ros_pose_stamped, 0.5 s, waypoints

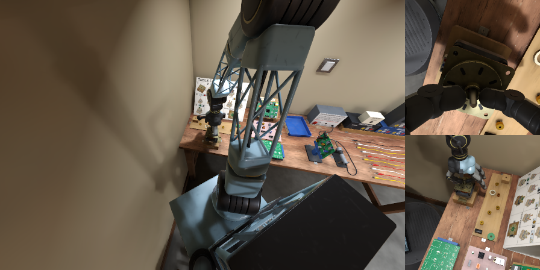R 465 -167 140, 1 0 -100, 93 -38 1, 13, tips 0 -19 158, 30 94 177, 0 17 160, -30 95 176. Base. Camera 5 167 836, 53 -29 -80, -49 -87 0
pose: {position: {x: 0.4650, y: -0.1665, z: 0.1397}, orientation: {x: 0.830, y: 0.557, z: 0.007, w: 0.003}}
gripper: {position: 0.0134}
thumb: {thumb_x: 0.0000, thumb_y: -0.0194, thumb_z: 0.1585}
index: {index_x: 0.0303, index_y: 0.0944, index_z: 0.1765}
middle: {middle_x: 0.0000, middle_y: 0.0173, middle_z: 0.1604}
ring: {ring_x: -0.0303, ring_y: 0.0952, ring_z: 0.1763}
base: {forward: 0.0000, left: 0.0000, turn_left: 0.000}

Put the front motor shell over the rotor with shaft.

pose: {position: {x: 0.4650, y: -0.1665, z: 0.1257}, orientation: {x: 0.830, y: 0.557, z: 0.007, w: 0.005}}
gripper: {position: 0.0000}
thumb: {thumb_x: 0.0000, thumb_y: -0.0106, thumb_z: 0.1535}
index: {index_x: 0.0303, index_y: 0.0943, index_z: 0.1766}
middle: {middle_x: 0.0000, middle_y: 0.0042, middle_z: 0.1531}
ring: {ring_x: -0.0303, ring_y: 0.0948, ring_z: 0.1765}
base: {forward: -0.0003, left: 0.0000, turn_left: 0.000}
